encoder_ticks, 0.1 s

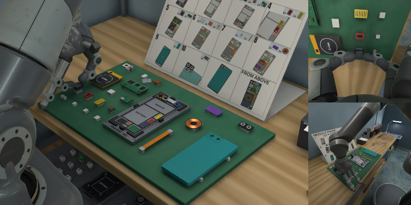R joints -19 50 41 95 -57 60 -124, 446 439 35, 0 0 -100, -100 -9 0, 15, tips 0 -22 158, 30 121 160, 0 17 160, -30 119 162. Torso joints 777. Base. Camera -72 -533 692, 52 65 -55, 77 -63 -2
1829,2620,2519,3129,1400,2725,639,15,0,-22,158,30,121,160,0,17,160,-30,119,162,777,0,0,2048

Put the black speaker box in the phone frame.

1865,2593,2535,3167,1404,2721,632,12,0,-20,157,30,121,160,0,15,159,-30,119,162,777,0,0,2048
